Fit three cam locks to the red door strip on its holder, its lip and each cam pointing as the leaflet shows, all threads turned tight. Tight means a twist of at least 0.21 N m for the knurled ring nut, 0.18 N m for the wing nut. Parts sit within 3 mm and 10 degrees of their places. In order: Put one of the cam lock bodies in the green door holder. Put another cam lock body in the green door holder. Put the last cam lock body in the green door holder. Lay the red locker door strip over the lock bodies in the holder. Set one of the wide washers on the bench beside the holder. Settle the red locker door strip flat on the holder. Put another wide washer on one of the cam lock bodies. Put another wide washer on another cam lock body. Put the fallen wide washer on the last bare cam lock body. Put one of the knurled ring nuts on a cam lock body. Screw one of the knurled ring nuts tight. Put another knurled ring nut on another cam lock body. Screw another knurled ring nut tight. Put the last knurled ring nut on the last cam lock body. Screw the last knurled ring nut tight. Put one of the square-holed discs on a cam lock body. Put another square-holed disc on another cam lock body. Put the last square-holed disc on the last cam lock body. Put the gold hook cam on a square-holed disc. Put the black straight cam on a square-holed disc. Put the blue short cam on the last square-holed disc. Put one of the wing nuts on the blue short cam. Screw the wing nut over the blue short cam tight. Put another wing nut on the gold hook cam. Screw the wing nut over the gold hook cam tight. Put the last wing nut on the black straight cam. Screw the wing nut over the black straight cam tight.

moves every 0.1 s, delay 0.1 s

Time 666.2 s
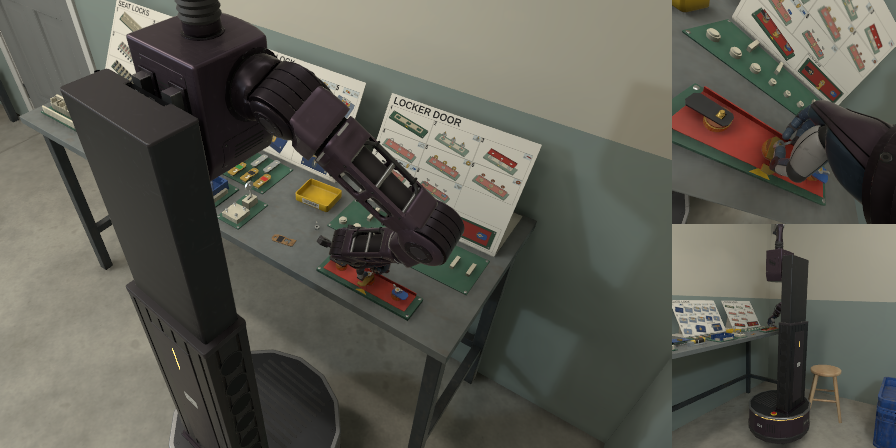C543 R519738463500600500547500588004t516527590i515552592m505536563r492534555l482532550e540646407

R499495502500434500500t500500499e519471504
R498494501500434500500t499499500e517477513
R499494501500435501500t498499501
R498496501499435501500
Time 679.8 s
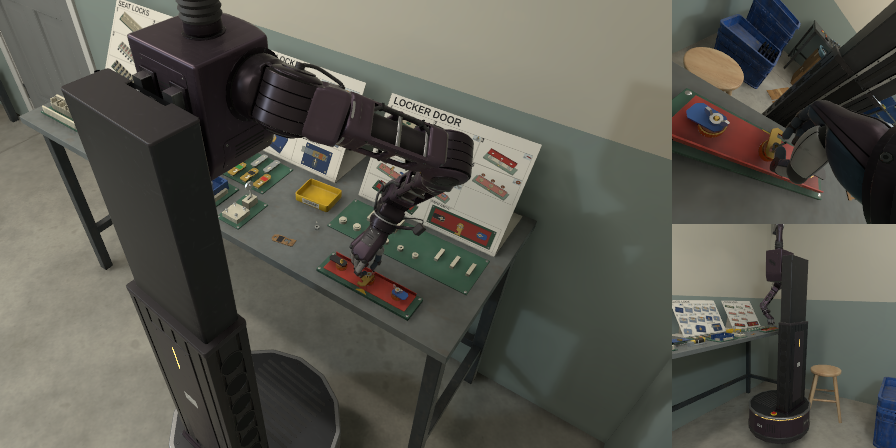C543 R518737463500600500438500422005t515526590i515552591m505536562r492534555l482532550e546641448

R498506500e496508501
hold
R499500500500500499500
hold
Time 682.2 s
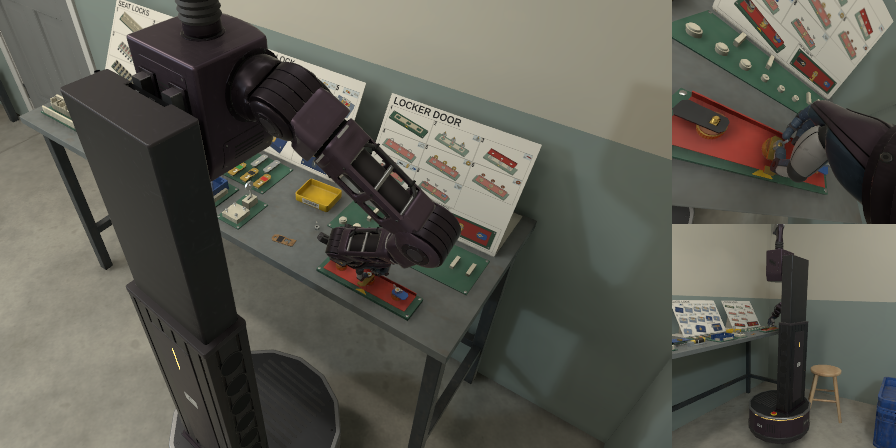C543 R519739462500600500582500557005t515527591i515553592m505536562r492534555l482532550e535653409

R499499503500456500500
R499497503500441500500e521469495
R499496502500436500500
R499495501500435500500t499500500
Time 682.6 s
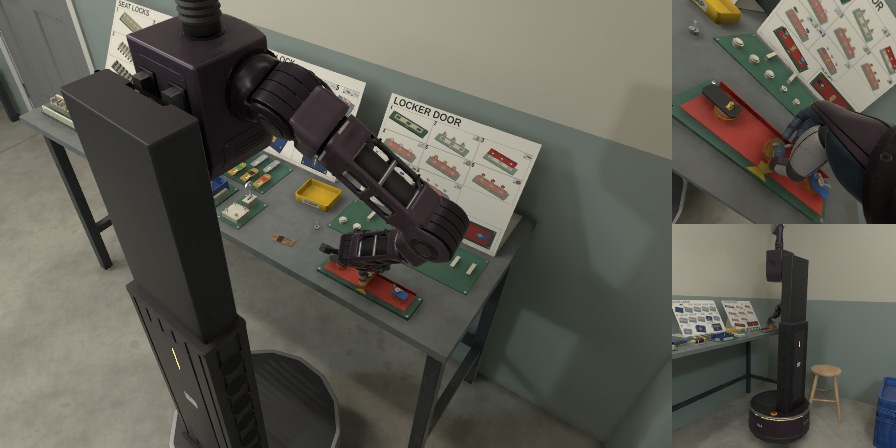C543 R519738463500600501537500593004t516527590i515552592m505536562r492534555l482532550e542643407

R499495501500435500500t498499500
R498494501499435500500
R498495501499435500500e512491523
R498497501499435500500e508499527
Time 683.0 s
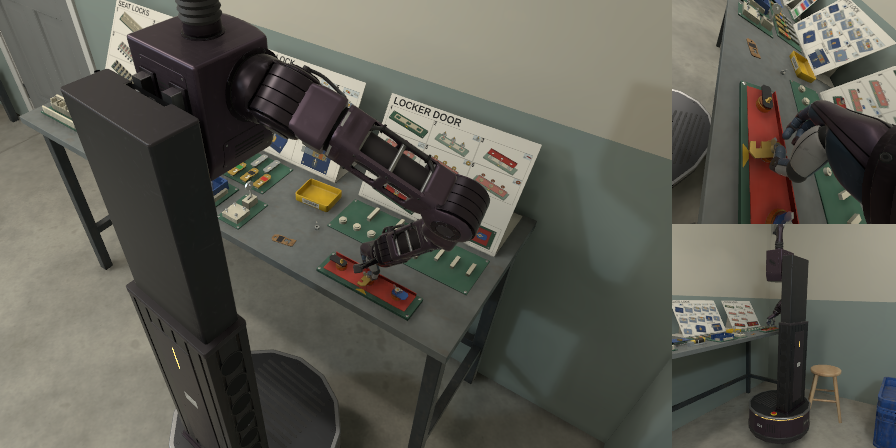C543 R519737463500600501450500587005t515527590i515552592m505536562r492534555l482532550e548637413

R499499500499435500500
R498499500499435500500
R498499500499435500500
R498500500499435500500
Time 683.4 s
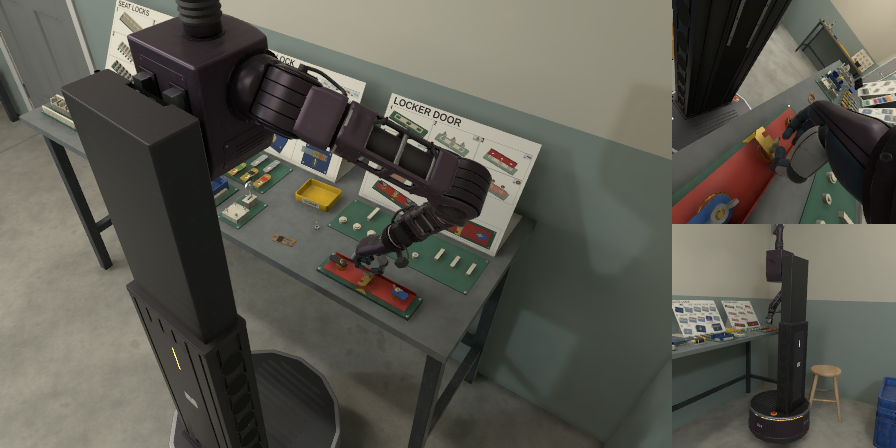C543 R518736463500600501401500516005t515527590i515552592m505536562r492534555l482532550e549639427

R499500501499435500500e496504553
R499501500499435500500
R499503500499439499500e490506542
R499506500499459499500
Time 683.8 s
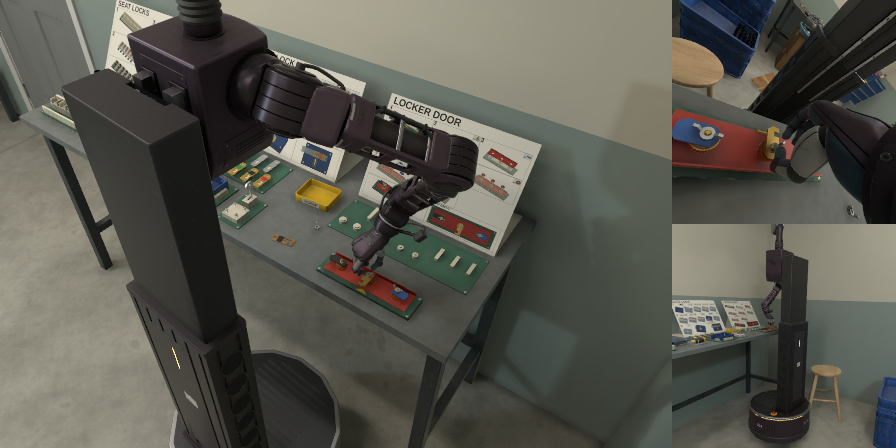C543 R518737463500600500425500434005t515527590i515552592m505536562r492534555l482532550e547640446

R498508501500482500500
R499506500500495500500
hold
hold
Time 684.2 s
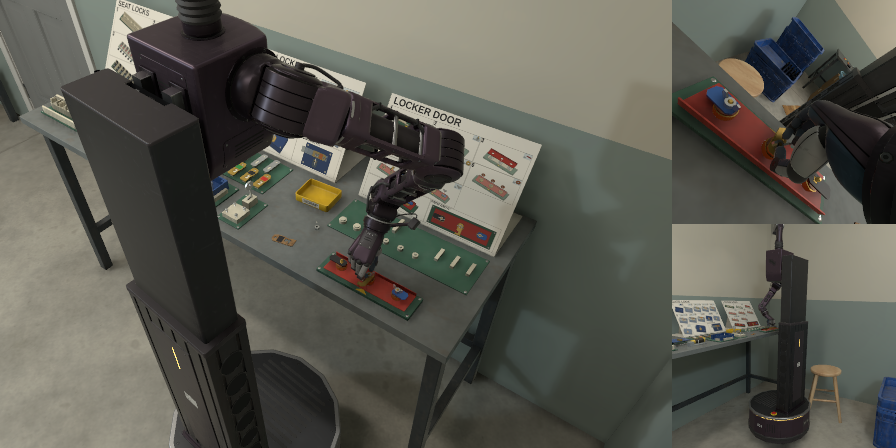C543 R518739463500600500445500417005t515527590i515552592m505536562r492534555l482532550e545643449

hold
hold
R499499501500525500500t500499500i500501500
R499500501500549500500
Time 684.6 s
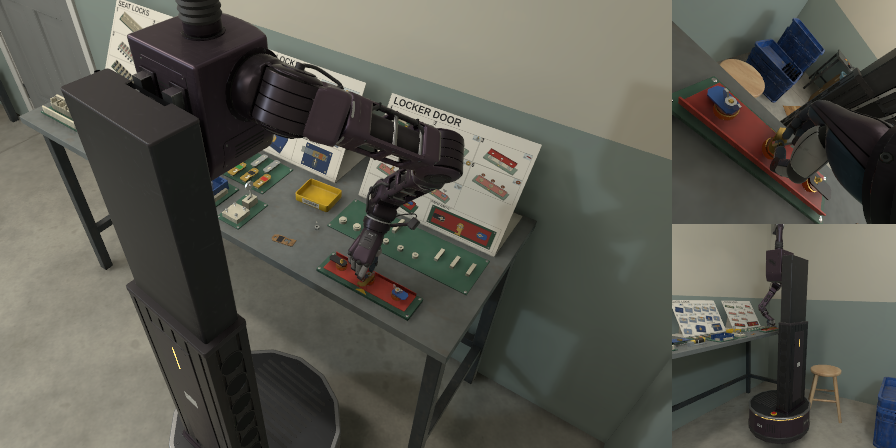C543 R518739463500600500443500418005t515527590i515552592m505536562r492534555l482532550e546643447

R500500501500563500500
R500500500500564500500
R500499501500566500500i500499500
R500499501500566500500
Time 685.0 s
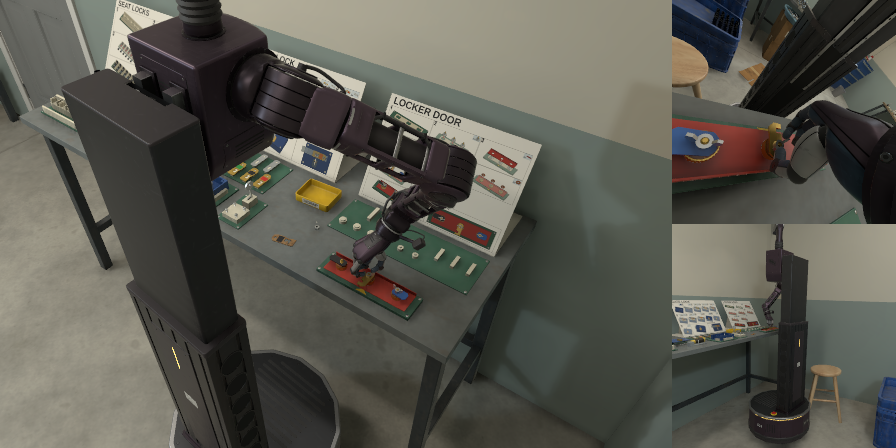C543 R518739463500600499401500487007t514525590i515554592m505536562r492534555l482532550e548642429

R501500501501565500500t501501500
R501500500501565500500t501502500
R501499499501565500500
R500499499500565500500
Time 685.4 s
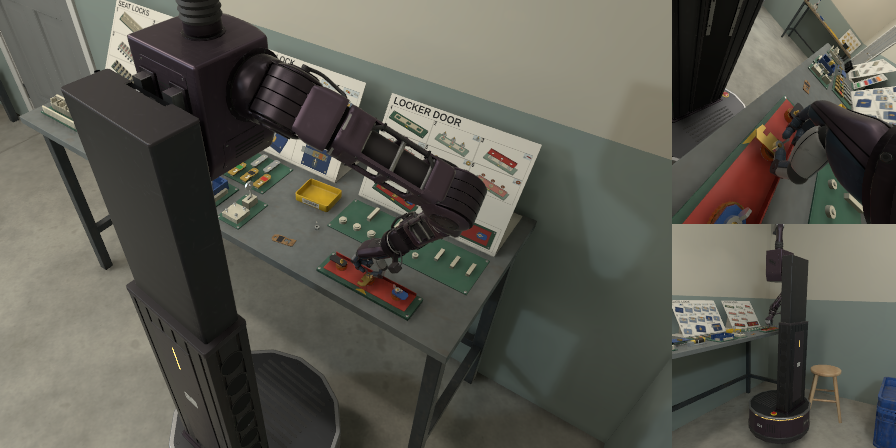C543 R519739464500600500428500569007t514525591i515553592m505536562r492534555l482532550e546640413

R500499499500565500500
R499499500500565500500t502502499
R499500499500565500500
R498500498500565499500t503503499
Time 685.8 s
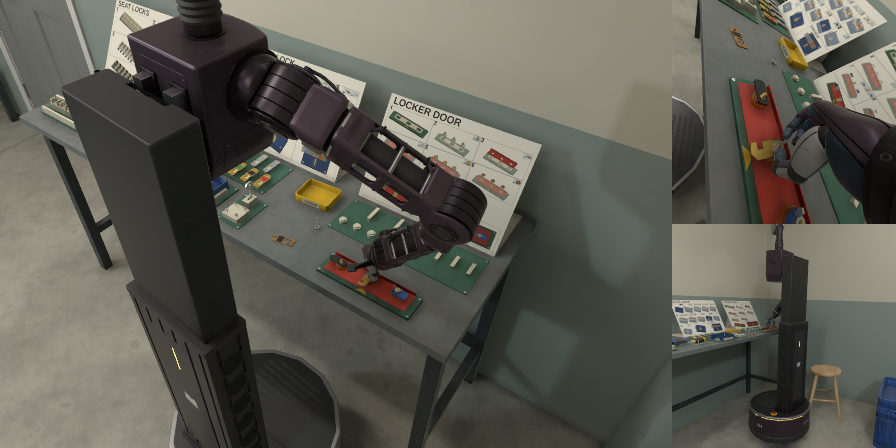C543 R520739463499600500508500600007t513525591i515553592m505536562r492534555l482532550e542643407

R498500499500565499500e480529501
R497499499500561499500
R497499500500540499500
R498500500500513500500t503502499
